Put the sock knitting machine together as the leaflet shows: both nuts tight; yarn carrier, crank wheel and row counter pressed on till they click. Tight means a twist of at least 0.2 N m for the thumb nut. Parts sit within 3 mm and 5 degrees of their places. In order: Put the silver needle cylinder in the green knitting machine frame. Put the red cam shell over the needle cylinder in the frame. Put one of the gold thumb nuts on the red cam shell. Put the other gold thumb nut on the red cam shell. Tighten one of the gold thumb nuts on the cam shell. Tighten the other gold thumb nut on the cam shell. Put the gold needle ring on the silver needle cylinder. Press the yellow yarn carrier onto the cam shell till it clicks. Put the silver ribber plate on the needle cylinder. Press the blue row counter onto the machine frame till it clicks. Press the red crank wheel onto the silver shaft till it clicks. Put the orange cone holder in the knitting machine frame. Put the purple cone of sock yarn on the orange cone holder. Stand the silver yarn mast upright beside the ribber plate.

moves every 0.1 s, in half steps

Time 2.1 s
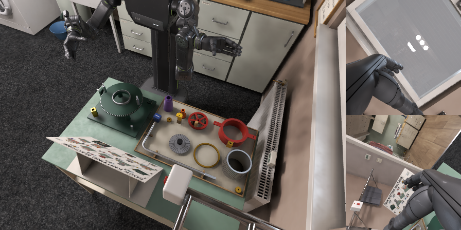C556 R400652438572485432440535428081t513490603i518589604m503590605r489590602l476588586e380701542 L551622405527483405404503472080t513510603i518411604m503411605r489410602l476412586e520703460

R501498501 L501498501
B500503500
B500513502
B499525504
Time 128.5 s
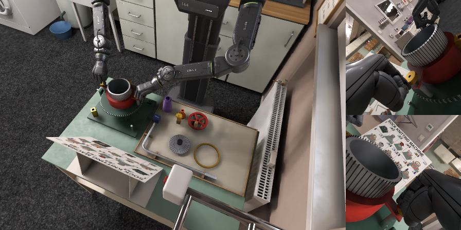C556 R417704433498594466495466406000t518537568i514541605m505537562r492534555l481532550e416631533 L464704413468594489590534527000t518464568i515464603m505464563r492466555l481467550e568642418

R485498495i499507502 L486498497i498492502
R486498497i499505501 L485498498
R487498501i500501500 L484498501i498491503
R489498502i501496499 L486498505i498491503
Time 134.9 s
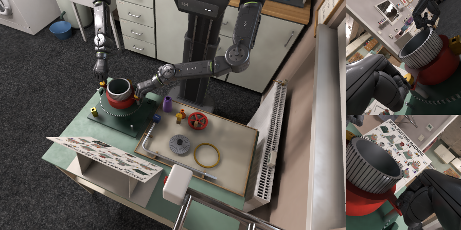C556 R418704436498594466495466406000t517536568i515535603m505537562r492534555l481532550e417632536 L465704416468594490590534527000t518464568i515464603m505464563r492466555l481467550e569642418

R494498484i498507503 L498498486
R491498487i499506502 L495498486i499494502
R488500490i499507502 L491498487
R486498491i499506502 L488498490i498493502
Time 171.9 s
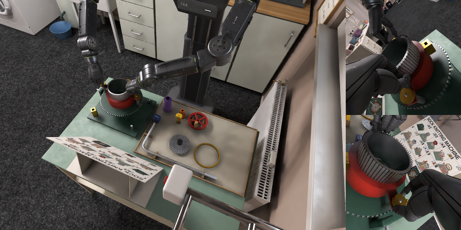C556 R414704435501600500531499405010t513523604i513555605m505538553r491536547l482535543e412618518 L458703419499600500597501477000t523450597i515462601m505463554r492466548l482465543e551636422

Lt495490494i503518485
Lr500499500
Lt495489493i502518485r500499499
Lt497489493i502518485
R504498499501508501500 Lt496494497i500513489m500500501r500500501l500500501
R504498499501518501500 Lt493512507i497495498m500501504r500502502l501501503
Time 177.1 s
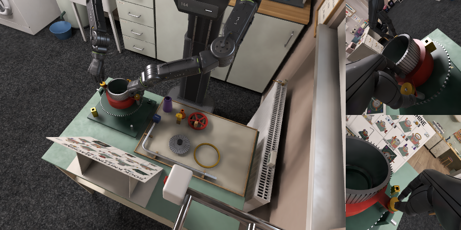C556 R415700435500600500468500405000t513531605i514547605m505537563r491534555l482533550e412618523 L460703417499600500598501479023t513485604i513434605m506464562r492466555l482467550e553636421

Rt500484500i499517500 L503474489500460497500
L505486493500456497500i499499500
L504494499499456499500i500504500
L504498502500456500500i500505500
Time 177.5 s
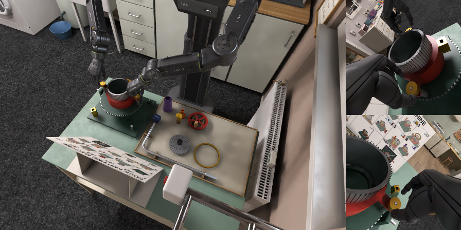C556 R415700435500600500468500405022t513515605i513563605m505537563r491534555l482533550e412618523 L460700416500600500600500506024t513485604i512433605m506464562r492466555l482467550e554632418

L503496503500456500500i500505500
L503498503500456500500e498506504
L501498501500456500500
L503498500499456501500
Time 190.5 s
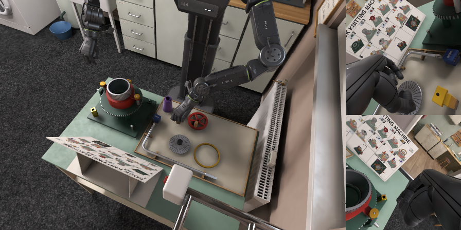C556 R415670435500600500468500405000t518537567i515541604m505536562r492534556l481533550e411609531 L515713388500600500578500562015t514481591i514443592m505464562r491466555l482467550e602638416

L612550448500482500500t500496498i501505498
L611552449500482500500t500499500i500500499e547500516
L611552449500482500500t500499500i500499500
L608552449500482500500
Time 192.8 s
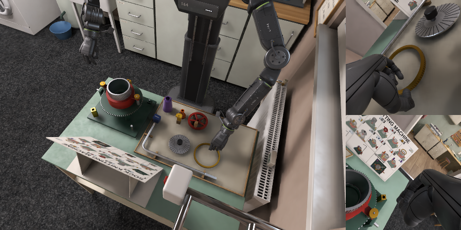C556 R415670435500600500468500405000t518537567i515541604m505536562r492534556l481533550e411609531 L559741367500600500562500579012t514478590i514443591m505464562r491466555l482467550e611644423

L503510503
L504520504497500500500
L504526504
L504522504
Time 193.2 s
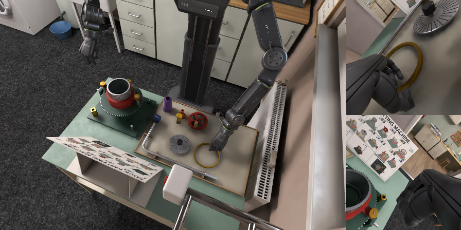C556 R415670435500600500468500405000t518537567i515541604m505536562r492534556l481533550e411609531 L559744367500600500562500579012t514478590i514443591m505464562r491466555l482467550e609646423

L503514503
L501506501
hold
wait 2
Lt500495500i500505500
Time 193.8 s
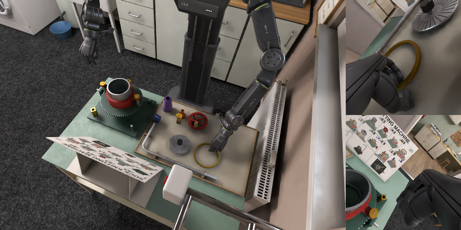C556 R415670435500600500468500405000t518537567i515541604m505536562r492534556l481533550e411609531 L559745367500600499562501579012t514478590i514443591m505464562r491466555l482467550e608648424

hold
hold
Lt501498500i501505500
Li501505500
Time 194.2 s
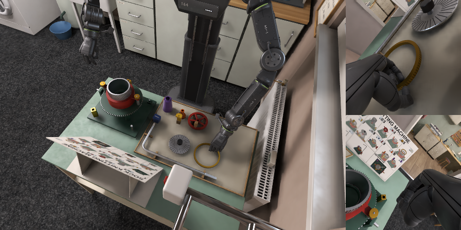C556 R415670435500600500468500405000t518537567i515541604m505536562r492534556l481533550e411609531 L559745367500600499562501579004t514473591i515448592m505464562r491466555l482467550e608648424

Lt500498500
Lt500498500i500505500
Lt500497500i500505500
Lt500496500i499500500
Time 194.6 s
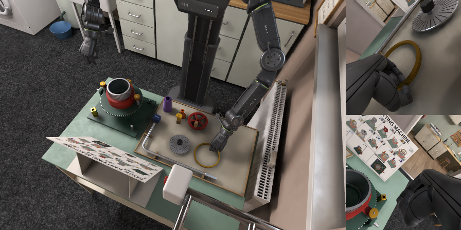C556 R415670435500600500468500405000t518537567i515541604m505536562r492534556l481533550e411609531 L559745367500600499562501579000t515472591i515453592m505464562r491466555l482467550e608648424

Lt500496500i500499500
Lt500497498i501505498
Lt501490494i502513493m500500498r500500498l500499499
Lt502484489i504518487m500500497l500500498
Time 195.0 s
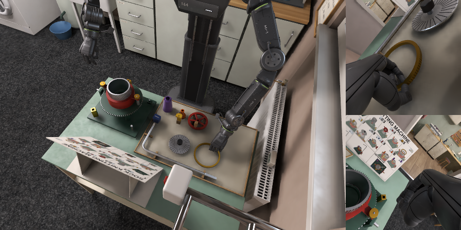C556 R415670435500600500468500405000t518537567i515541604m505536562r492534556l481533550e411609531 L560745367500600499562501579000t515469590i517455592m505464561r491466554l482467549e608648424

Lt503482487i504518485r500500498
Lt503480487i504519485m500500497r500500498l501500498
Lr500500498l501499498
Lm500500497r500500498
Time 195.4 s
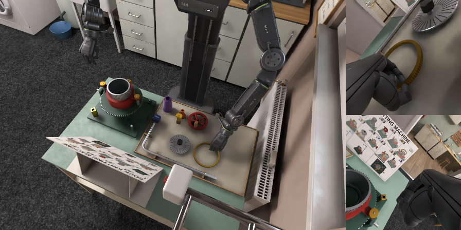C556 R415670435500600500468500405000t518537567i515541604m505536562r492534556l481533550e411609531 L559745367500600499562501579000t514469591i516455592m505464557r491466551l483466546e608648424

Lr500500498l500500498
hold
Lt504480486m500500498r500500498l500500498
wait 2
Lm500499499r500499498l500499499
Lt503485490i504515489r500499499
Lt501494497i501506497m501500500r500500501l501500500
Lt500501500i500499500m500501501r500501501l500501501
hold
Lt500502500i500497500
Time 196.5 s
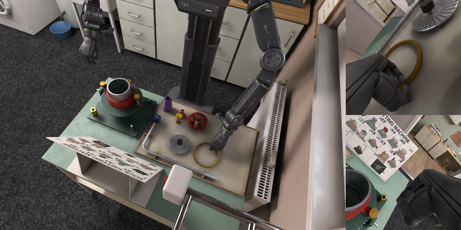C556 R415670435500600500468500405000t518537567i515541604m505536562r492534556l481533550e411609531 L559745367500600499562501579000t514470591i516455592m505464554r492466549l482466544e608648424

Lt500503500i500497500
Lt500506500i499492500m500500501r500500501
Lt499509500i498488500m500500504r500500503l500500502
Lt500507500i498488499m500500505l500500503
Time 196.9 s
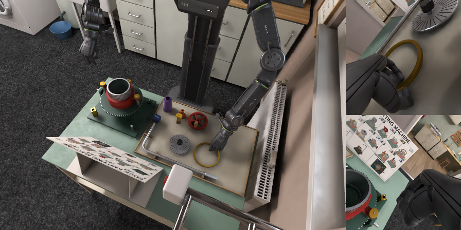C556 R415670435500600500468500405000t518537567i515541604m505536562r492534556l481533550e411609531 L559745367500600499562501579011t514478591i514445591m505464557r492467551l482467546e608648424

Lt500503500i499491500m500500505
Lt500499500i499497500m500499504r500500502
Li500503501l501500501
Lt501493497i501506498r500500502l501500502
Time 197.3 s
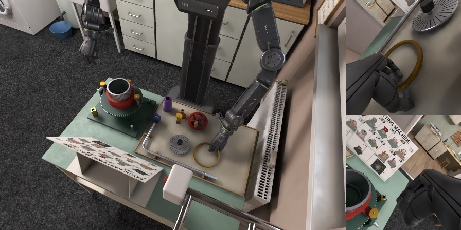C556 R415670435500600500468500405000t518537567i515541604m505536562r492534556l481533550e411609531 L559745367500600499562501579013t514478591i514441592m505463562r492467553l482467548e608648424

Lt502486494i503514494m500500498r500499500l501500500
Lt502481491i503517491m500500497r500500498l500500498
Lt501488495i502511495l500500498
Lt499511503i498492505m500500502r500500502l500500501
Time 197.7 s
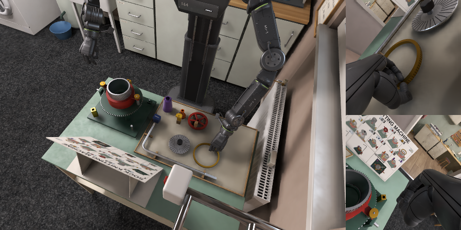C556 R415670435500600500468500405000t518537567i515541604m505536562r492534556l481533550e411609531 L559745367500600499562501579000t515467587i516451587m505463559r492467552l482467547e608648424

Lt499514504i498490505
L500498503t499514504i498489505m500500502l500500502
L500488503t500504502i500497501m500500501
L503478503r500500501l500500501
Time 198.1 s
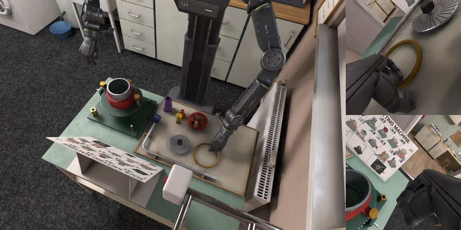C556 R415670435500600500468500405000t518537567i515541604m505536562r492534556l481533550e411609531 L559744367500600499562501579015t514480591i514441592m505463562r492466555l482467549e609647424

L503470503t500498500
L501468501i500501500
hold
L500488503
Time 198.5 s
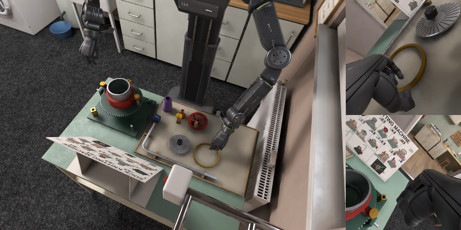C556 R415670435500600500468500405000t518537567i515541604m505536562r492534556l481533550e411609531 L560740367500600499562501579013t514479591i514443592m505463562r492466555l482467550e612645424

hold
hold
hold
L499512501
L497524503
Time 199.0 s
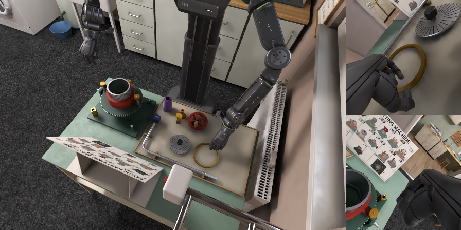C556 R415670435500600500468500405000t518537567i515541604m505536562r492534556l481533550e411609531 L559740367500600499562501579013t514478591i514443592m505463562r492466555l482467550e612645424

R501500501 L496530504501500501500
L497526503
L499516501
hold
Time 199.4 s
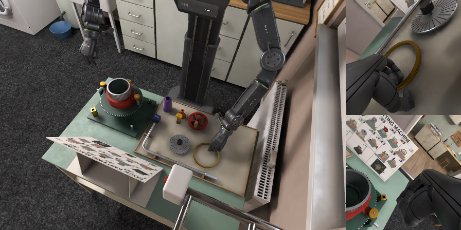C556 R414670435500600500468500405000t518537567i515541604m505536562r492534556l481533550e411609531 L559745367499600500562501578013t514478591i514443592m505463562r492466555l482467550e608647424

hold
hold
hold
Li500501500
L503502503
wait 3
R503498500 Lt500495500i500505500
hold
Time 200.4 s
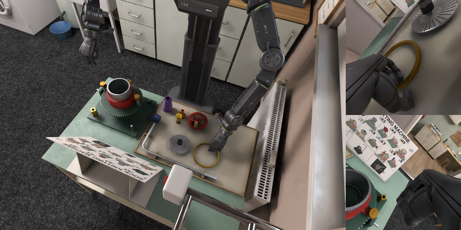C556 R414670435500600500468500405000t518537567i515541604m505536562r492534556l481533550e411609531 L559745367499600500562501579012t514478591i514443592m505463562r492466555l482467550e608648424

hold
Li500505500
hold
Lt500498499i500505500
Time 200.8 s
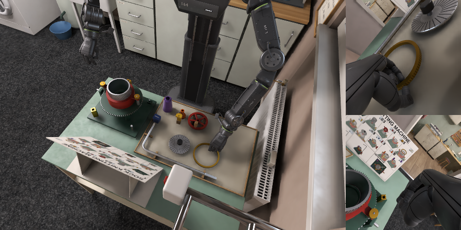C556 R415670435500600500468500405000t518537567i515541604m505536562r492534556l481533550e411609530 L559745367499600500562501579004t514473591i515449591m505463562r492466555l482467550e608648424

Lt500498500i500505500
Lt500498500
Lt500497500i500505500
Lt500496500i500499500
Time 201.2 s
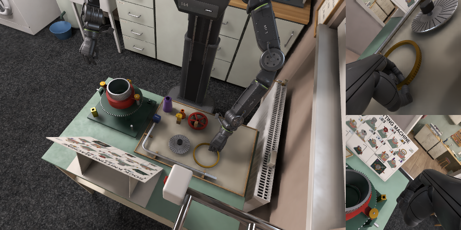C556 R415670435500600500468500405000t518537567i515541604m505536562r492534556l481533550e411609530 L559745367499600500562501579000t514471591i515452592m505463562r492466555l482467550e608648424

Lt500496500i500499500
Lt500501500i500501500
R501498501 Lt501494496i502509496m500500499r500500499
Lt502487491i503516490m500500497r500500497l500500498
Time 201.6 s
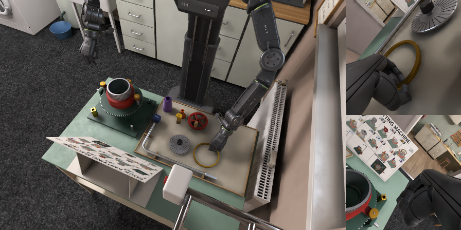C556 R415670435500600500468500405000t518537567i515541604m505536562r492534556l481533550e411609530 L559745367499600500562501579000t514469591i515452592m505463562r492466555l482467550e608648424

Lt503482487i504518487l501500498
Lm500500497
Lt503481487m500500497r500500498l501499498
Li504518487r500500498l500500498
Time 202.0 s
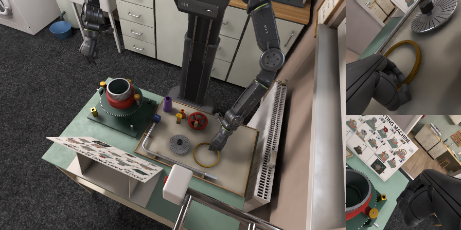C556 R414670435500600500468500405000t518537567i515541604m505536562r492534556l481533550e411609531 L559745367499600500562501579000t514468590i516454591m505463558r492466553l483467548e608648424

Lm500500497r500500498l500500498
hold
Lm500500498r500500498l500500498
hold
Lm500499498r500499498
hold
L501496501
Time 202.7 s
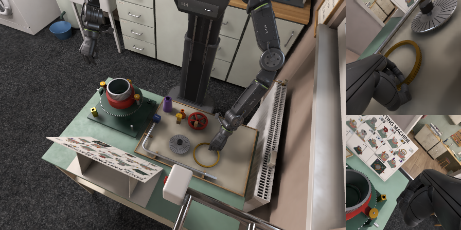C556 R414670435500600500468500405000t518537567i515541604m505536562r492534556l481533550e411609530 L559745367499600500562501579000t514468590i516454591m505462553r492466548l482467544e608648424

L501486501
L501476501r499499499l500499499
L501470501
L500470503
